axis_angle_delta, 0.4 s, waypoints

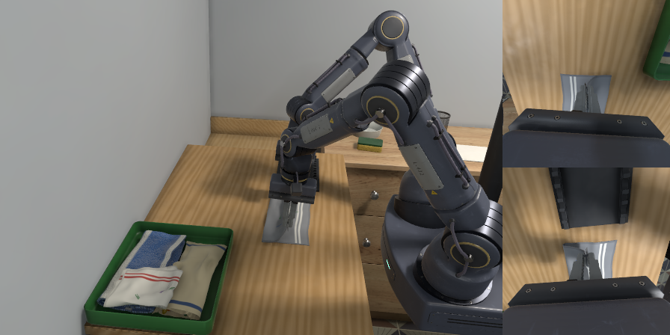R 434 -202 58, 6 0 -100, -100 1 -6, 9. L 433 13 60, 6 0 -100, 100 -1 6, 2. Base. Camera 418 987 706, 10 -88 -46, -99 -13 2

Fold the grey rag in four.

right position: -2.3 0.0 -1.2; rotation: 0.14 0.99 0.02 1.3; gripper: 0.6
left position: -2.4 0.0 -1.4; rotation: 0.14 0.99 -0.03 1.5; gripper: 0.0
base: 0.0 0.0 0.0
